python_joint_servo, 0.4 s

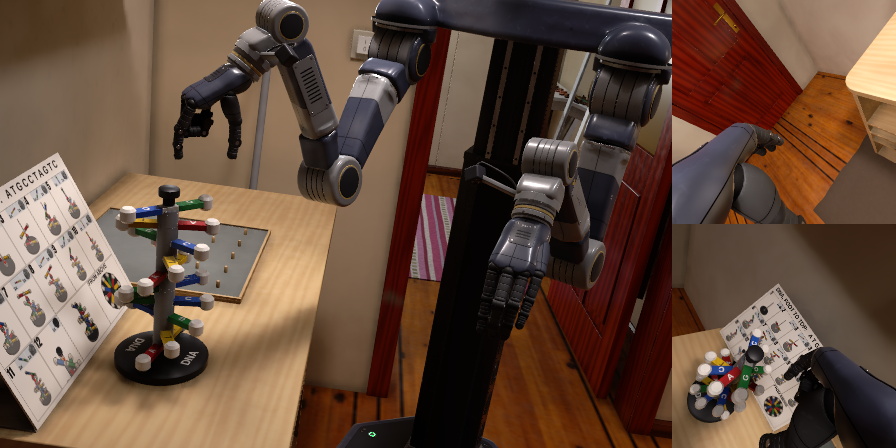R joints 7 50 11 102 -24 -114 7, 508 -362 1090, 1 0 -100, 77 -64 1, 48, tips 15 4 125, 15 90 126, 6 44 74, -10 40 66, -22 39 59. L joints -9 18 -5 114 -7 -96 12, 472 126 951, 0 0 -100, -100 0 0, 96, tips 15 12 123, 21 -106 124, 4 -106 125, -13 -107 122, -28 -104 102. Torso joints 615. Base. Camera 1460 254 1417, -87 -35 -35, -41 90 12
right.servo_j([0.121, 0.870, 0.183, 1.786, -0.420, -1.982, 0.114])
right.gripper.move(0.048)
right.move_thumb(0.015, 0.004, 0.125)
right.move_index(0.015, 0.090, 0.126)
right.move_middle(0.006, 0.044, 0.074)
right.move_ring(-0.010, 0.040, 0.066)
right.move_little(-0.022, 0.039, 0.059)
left.servo_j([-0.163, 0.318, -0.093, 1.984, -0.128, -1.672, 0.207])
left.gripper.move(0.096)
left.move_thumb(0.015, 0.012, 0.123)
left.move_index(0.021, -0.106, 0.124)
left.move_middle(0.004, -0.106, 0.125)
left.move_ring(-0.013, -0.107, 0.122)
left.move_little(-0.028, -0.104, 0.102)
torso.move(0.615)
base.move(0.000, 0.000, 0.000)

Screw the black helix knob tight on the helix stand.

right.servo_j([-0.134, 0.921, 0.657, 2.019, -0.551, -2.015, -0.469])
right.gripper.move(0.050)
right.move_thumb(0.015, 0.003, 0.125)
right.move_index(0.015, 0.091, 0.126)
right.move_little(-0.021, 0.039, 0.059)
left.servo_j([-0.164, 0.321, -0.093, 1.984, -0.128, -1.674, 0.207])
torso.move(0.614)
